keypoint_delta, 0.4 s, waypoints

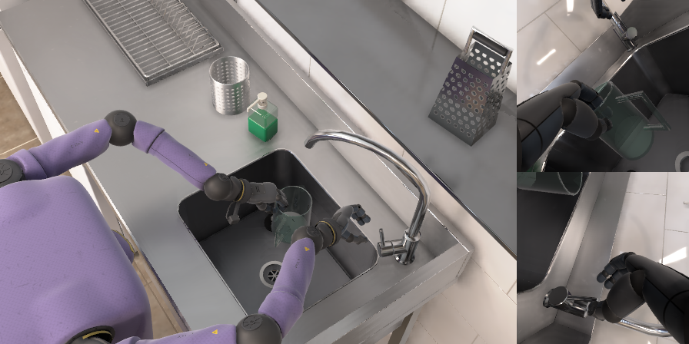R 233 1337 789, 82 57 -3, 9 -7 99, 34, tips 17 15 105, 26 65 106, 7 65 106. L 25 1472 934, 31 95 7, -92 32 -21, 0, tips 17 -33 105, 26 -48 106, 7 -48 106. Camera 2372, -1 81 58, 100 2 0

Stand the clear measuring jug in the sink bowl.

R500501500499500496500499505t500499500i500500500m500500500 L516602499504499501504498500t503479491i500513493m500507497
